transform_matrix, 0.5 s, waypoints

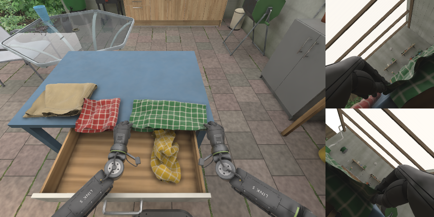R 486 -200 815, 84 7 -53, 53 4 85, 0, tips 12 31 106, 18 42 106, 2 41 106, -11 38 102, -23 40 92. L 490 150 815, 84 -5 -53, -53 3 -85, 0, tips 13 -38 105, 20 -42 105, 4 -39 106, -11 -38 102, -23 -39 92. Base. Head 0 50. Camera 129 0 1363, 64 0 -77, 0 -100 0
right matrix: -0.078 0.532 0.843 0.486 0.997 0.043 0.065 -0.200 -0.001 0.846 -0.533 0.815; gripper: 0.000; thumb: 0.012 0.031 0.106; index: 0.018 0.042 0.106; middle: 0.002 0.041 0.106; ring: -0.011 0.038 0.102; little: -0.023 0.040 0.092
left matrix: -0.059 -0.532 0.845 0.490 -0.998 0.032 -0.049 0.150 -0.001 -0.846 -0.533 0.815; gripper: 0.000; thumb: 0.013 -0.038 0.105; index: 0.020 -0.042 0.105; middle: 0.004 -0.039 0.106; ring: -0.011 -0.038 0.102; little: -0.023 -0.039 0.092
base: 0.000 0.000 0.000
head: 0.000 0.871

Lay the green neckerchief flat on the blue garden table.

right matrix: -0.079 0.529 0.845 0.485 0.997 0.043 0.066 -0.201 -0.002 0.848 -0.530 0.812; gripper: 0.005; thumb: 0.013 0.027 0.105; index: 0.018 0.051 0.105; middle: 0.002 0.052 0.105; ring: -0.012 0.051 0.103; little: -0.023 0.054 0.093
left matrix: -0.059 -0.530 0.846 0.489 -0.998 0.033 -0.049 0.151 -0.003 -0.847 -0.531 0.812; gripper: 0.002; thumb: 0.012 -0.027 0.105; index: 0.018 -0.052 0.106; middle: 0.004 -0.050 0.106; ring: -0.010 -0.051 0.102; little: -0.024 -0.054 0.092
head: -0.003 0.871
